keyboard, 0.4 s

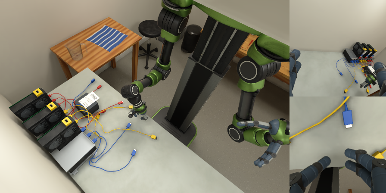R 40 994 512, 3 100 5, -78 -1 63, 25, tips 0 -21 145, 12 21 147, -12 20 146. L 427 590 210, -91 29 -29, -38 -34 86, 126, tips 0 75 145, 12 -74 147, -12 -74 147. Base. Camera 1934, 6 83 55, 100 -7 0

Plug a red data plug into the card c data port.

R> a1 f1 w1 L> a2 r1 w1 B 0 -62 0.0
